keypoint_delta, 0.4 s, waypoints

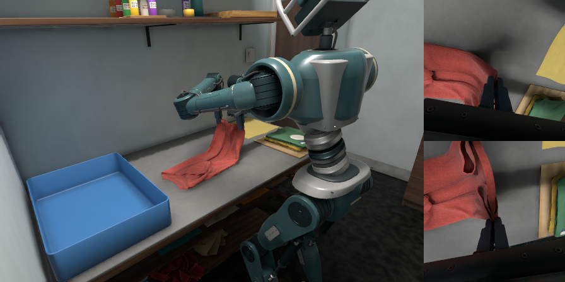R 119 411 1103, 11 99 10, 72 -15 68, 4. L 22 411 1205, 10 99 11, 71 -15 69, 4. Base. Camera 570, -1 40 92, 100 4 0

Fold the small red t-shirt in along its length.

R500500500503500503497501496 L499500500499501497505500503 B493544500
